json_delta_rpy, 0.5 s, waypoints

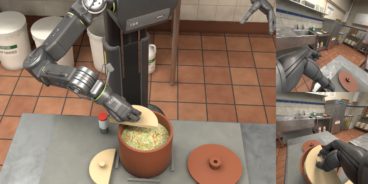R 538 -259 221, -14 59 -80, 98 20 -2, 15, tips 12 25 105, 20 51 106, 5 53 105, -8 36 47, -18 35 43. L 487 228 365, 45 -65 -61, -81 -59 3, 81, tips 13 10 103, 18 -89 104, 3 -89 105, -11 -90 102, -24 -88 86. Base. Camera 1298 -608 1140, -64 31 -70, 44 90 -1

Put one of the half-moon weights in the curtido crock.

{"right": {"position": {"x": 8.7, "y": 35.5, "z": -8.8}, "rotation": {"roll": -0.2, "pitch": -0.4, "yaw": 5.1}, "grip": 0.00, "thumb": {"thumb_x": 4.2, "thumb_y": 22.1, "thumb_z": -8.1}, "index": {"index_x": -2.3, "index_y": -13.2, "index_z": -5.0}, "middle": {"middle_x": -0.3, "middle_y": -8.2, "middle_z": -3.5}, "ring": {"ring_x": -0.1, "ring_y": -0.2, "ring_z": -0.2}, "little": {"little_x": 0.3, "little_y": 0.0, "little_z": -0.1}}, "left": {"position": {"x": -1.4, "y": 0.3, "z": 0.6}, "rotation": {"roll": -0.1, "pitch": -0.1, "yaw": -0.1}}, "base": {"forward": 0.0, "left": 0.1, "turn_left": 0.0}}
